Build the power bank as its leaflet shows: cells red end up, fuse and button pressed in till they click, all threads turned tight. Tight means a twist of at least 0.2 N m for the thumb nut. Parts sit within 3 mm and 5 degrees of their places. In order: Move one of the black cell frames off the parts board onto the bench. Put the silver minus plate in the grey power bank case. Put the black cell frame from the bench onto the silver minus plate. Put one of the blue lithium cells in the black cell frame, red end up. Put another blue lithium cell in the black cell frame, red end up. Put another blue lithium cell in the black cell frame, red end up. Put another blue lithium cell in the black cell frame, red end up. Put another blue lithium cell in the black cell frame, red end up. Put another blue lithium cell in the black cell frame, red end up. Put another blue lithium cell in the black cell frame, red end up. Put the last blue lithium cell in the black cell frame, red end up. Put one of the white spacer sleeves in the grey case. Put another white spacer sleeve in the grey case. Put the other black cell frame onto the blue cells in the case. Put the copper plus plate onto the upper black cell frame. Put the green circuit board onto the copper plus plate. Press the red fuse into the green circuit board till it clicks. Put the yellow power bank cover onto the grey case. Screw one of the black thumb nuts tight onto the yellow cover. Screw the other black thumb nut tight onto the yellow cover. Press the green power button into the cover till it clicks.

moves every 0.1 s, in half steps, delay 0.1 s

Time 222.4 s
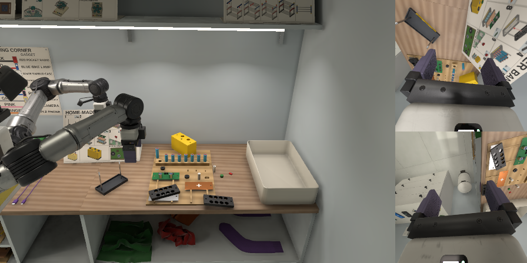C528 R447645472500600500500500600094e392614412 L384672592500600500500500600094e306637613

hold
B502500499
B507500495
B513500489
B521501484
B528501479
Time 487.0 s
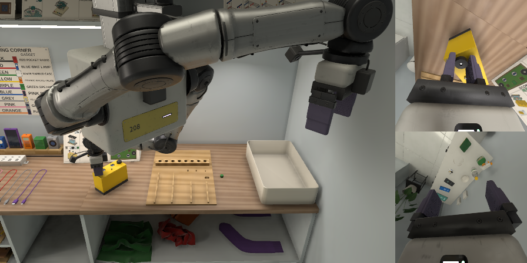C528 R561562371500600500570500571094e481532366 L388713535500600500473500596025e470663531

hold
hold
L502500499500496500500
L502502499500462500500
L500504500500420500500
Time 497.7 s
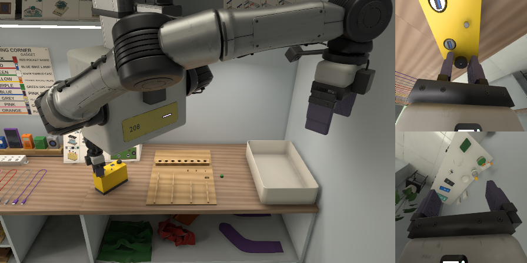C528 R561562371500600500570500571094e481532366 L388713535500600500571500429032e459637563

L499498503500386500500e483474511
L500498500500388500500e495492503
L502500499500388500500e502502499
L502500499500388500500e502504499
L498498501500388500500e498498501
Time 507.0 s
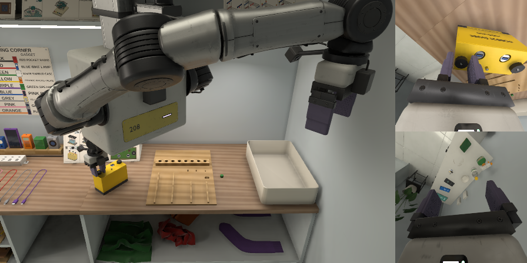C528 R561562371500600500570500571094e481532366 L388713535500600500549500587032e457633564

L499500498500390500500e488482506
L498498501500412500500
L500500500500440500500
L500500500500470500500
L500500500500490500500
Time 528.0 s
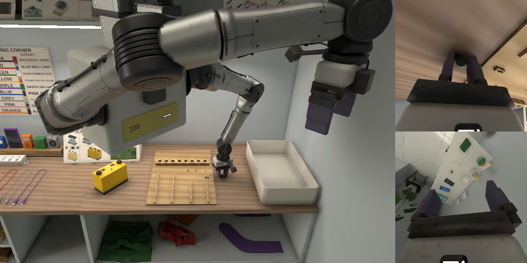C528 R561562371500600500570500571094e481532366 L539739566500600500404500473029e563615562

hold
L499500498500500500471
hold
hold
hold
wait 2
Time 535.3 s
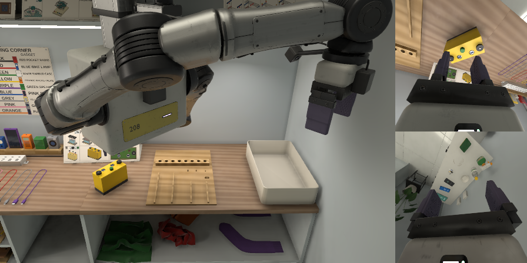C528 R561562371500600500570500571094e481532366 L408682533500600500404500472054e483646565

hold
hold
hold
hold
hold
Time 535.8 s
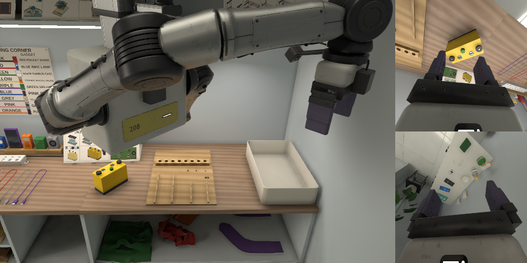C528 R561562371500600500570500571094e481532366 L409681532500600500404500472060e483645566

hold
hold
hold
hold
hold
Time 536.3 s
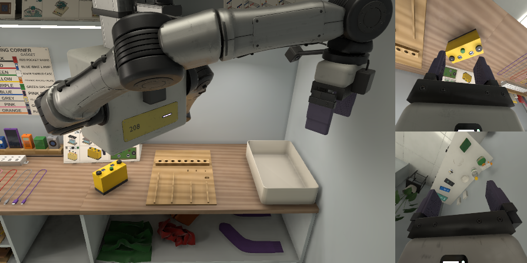C528 R561562371500600500570500571094e481532366 L409681532500600500404500472060e483645566

done
